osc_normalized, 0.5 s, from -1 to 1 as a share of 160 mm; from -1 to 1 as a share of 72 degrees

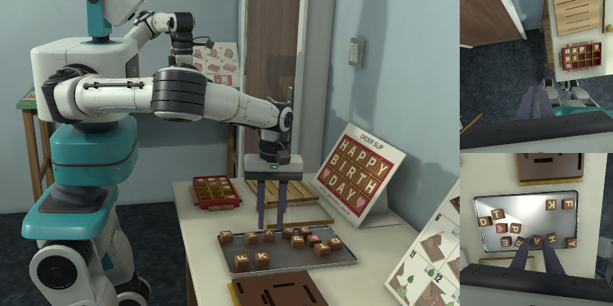R 483 -223 49, 0 0 -100, -100 5 0, 33. L 260 260 218, 0 0 -100, 16 -99 0, 14. Base. Camera 335 -1200 562, 5 94 -33, 100 -5 2

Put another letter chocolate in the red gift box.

[0.000, -0.005, -0.032, 0.000, 0.000, 0.000, 0.48, 0.000, 0.000, 0.000, 0.000, 0.000, 0.000, 0.79, 0.000, 0.000, 0.000]
